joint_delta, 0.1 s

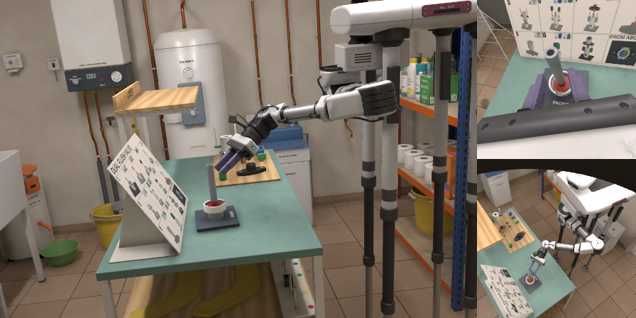R joints -102 98 97 145 147 68 -88, 647 228 165, 72 38 -58, 47 -88 1, 37. Torso joints 673. Base. Camera 483 1548 572, 8 -96 -28, -99 -5 -10

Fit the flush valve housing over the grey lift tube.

R462546454495403421567540 T502 B500500500
